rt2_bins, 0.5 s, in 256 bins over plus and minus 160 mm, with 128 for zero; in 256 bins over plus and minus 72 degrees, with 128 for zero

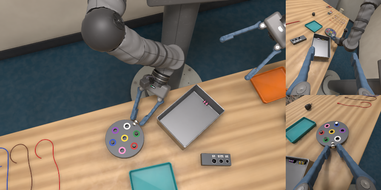R 475 -226 25, 61 -49 -62, -63 -77 -1, 23. L 381 89 243, 25 -81 -53, -86 -44 27, 124. Camera 783 -224 937, -40 2 -92, 9 100 -2

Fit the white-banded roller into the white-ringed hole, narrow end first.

0 128 128 128 127 129 129 241 128 128 128 128 128 128 0
